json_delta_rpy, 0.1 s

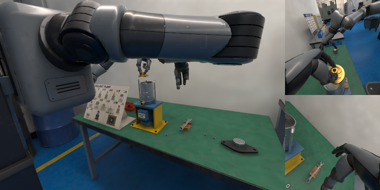R 610 -200 292, 0 -4 -100, 98 20 -1, 96, tips 16 -11 122, 29 104 124, 6 105 125, -13 40 66. L 558 16 368, -38 -13 -91, -34 94 0, 6, tips 17 -30 123, 25 -59 125, 6 -45 64, -14 -43 56. Base. Camera -94 -499 456, 74 61 -27, 62 -78 -8

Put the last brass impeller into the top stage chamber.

{"right": {"position": {"x": 3.2, "y": -19.7, "z": -10.0}, "rotation": {"roll": 0.0, "pitch": 0.0, "yaw": 0.7}}, "left": {"position": {"x": 5.4, "y": -0.6, "z": -3.1}, "rotation": {"roll": 0.0, "pitch": 0.2, "yaw": -2.4}, "grip": 0.00}}
